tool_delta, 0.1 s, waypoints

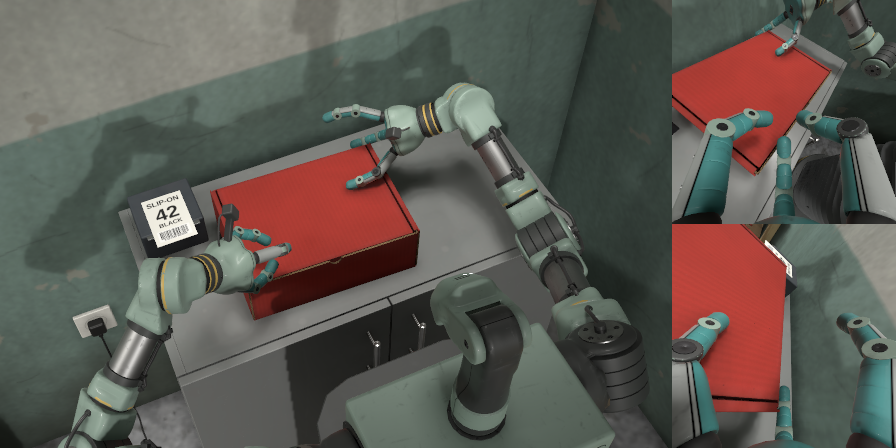R -9 1162 1088, -91 40 -2, -14 -26 95, 130, tips 0 -74 146, 63 36 147, -63 36 147. L -131 1125 823, 57 53 63, 78 -60 -20, 31, tips 0 25 146, 20 -11 145, -19 -11 145. Base. Camera 1302, -2 79 62, 100 2 0

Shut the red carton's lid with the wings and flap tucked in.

R528509491500499498496t500504500i497499500m503498500 L531418452499503502485t500498500i497501500m501500500 B500501500
